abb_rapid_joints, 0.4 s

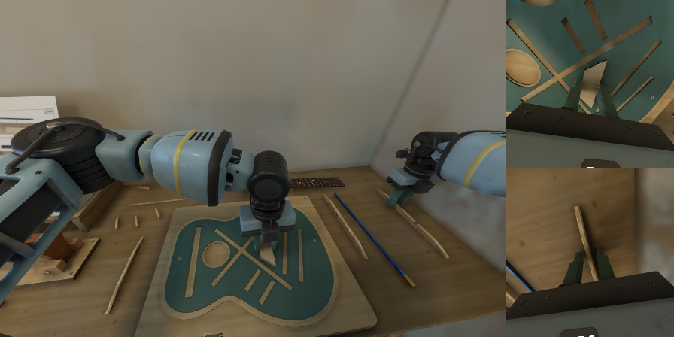R joints 126 29 -116 39 -68 81 -9, 676 -383 1, -1 1 -100, 26 -97 -1, 26. L joints 128 18 -100 105 98 -80 -77, 444 24 22, 0 -1 -100, 31 -95 1, 29. Torso joints 388. Base. Camera 208 15 410, 81 14 -57, 17 -99 0
T_ROB_R: MoveAbsJ [125.5,29.2,-116.2,38.8,-67.9,81.4,-8.8], vmax, fine, tool0;
T_ROB_R: g_MoveTo 25.9;
T_ROB_L: MoveAbsJ [128.4,18.2,-99.8,104.9,97.8,-80.4,-76.9], vmax, fine, tool0;
T_ROB_L: g_MoveTo 28.8;
Set_torso [387.7];
Set_base [0.0,0.0,0.0];

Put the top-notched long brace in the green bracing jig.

T_ROB_R: MoveAbsJ [125.6,29.2,-116.2,38.9,-67.9,81.4,-8.8], vmax, fine, tool0;
T_ROB_L: MoveAbsJ [128.0,18.3,-100.1,105.1,97.0,-80.0,-77.0], vmax, fine, tool0;
T_ROB_L: g_MoveTo 0.0;
